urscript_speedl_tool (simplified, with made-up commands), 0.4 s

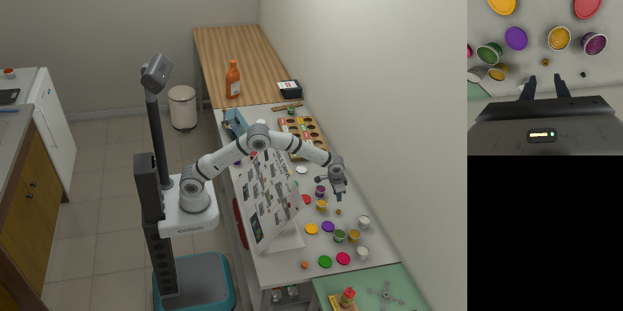R 517 1322 1172, 24 97 3, -13 0 99, 37. Base. Camera 1462, 1 67 74, 100 -1 0

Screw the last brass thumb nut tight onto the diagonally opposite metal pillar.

speedl(in_tool([-0.026, -0.001, 0.149, -0.05, 0.00, -0.22]), a=5)
rq_move(170)
set_base([0.000, 0.000, 0.000])
